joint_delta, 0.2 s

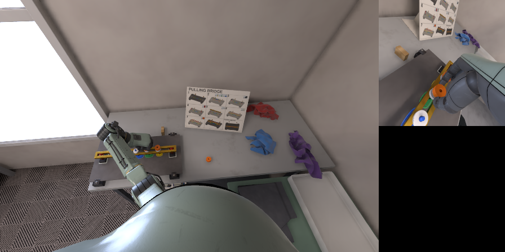R joints -51 29 69 -36 -112 107, 511 346 135, 1 0 -100, 42 -91 0, 18, tips 17 31 149, 21 81 150, 8 54 76, -13 52 68. Torso joints 836. Base. Head 10 53. Camera 104 13 948, 60 10 -80, 17 -98 0

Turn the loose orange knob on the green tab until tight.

R501503495503498502501t501498500i500501500m500500500r500499500 B500500500 E499500
